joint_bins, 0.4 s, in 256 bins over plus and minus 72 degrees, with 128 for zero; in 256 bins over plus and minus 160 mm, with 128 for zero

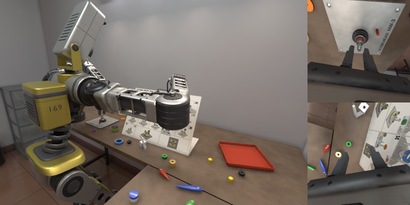R joints 115 91 -107 123 -76 97 -91, 298 -357 147, -10 14 -98, 83 56 0, 54. L joints 115 35 -126 134 -91 80 -3, 302 196 74, 4 34 -94, -99 10 0, 24. Torso joints 362. Base. Camera -273 -723 453, 75 60 -28, 63 -78 1

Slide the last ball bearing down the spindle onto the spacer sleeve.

128 128 128 128 128 128 128 126 128 124 139 106 141 128 112 102 128 128 128 128
